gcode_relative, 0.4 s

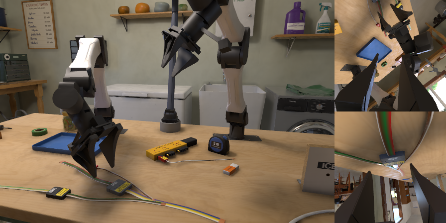R 489 -118 47, 26 63 -73, -93 36 -2, 61. L 436 57 309, 14 -65 -75, 54 -59 60, 37. Camera 985 130 333, -96 -14 -24, -15 99 0

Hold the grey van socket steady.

T1 G91 G1 X0.8 Y0.6 Z-2.7 A0.0 B0.3 C-0.4 S60.5
T2 G91 G1 X0.0 Y0.1 Z0.0
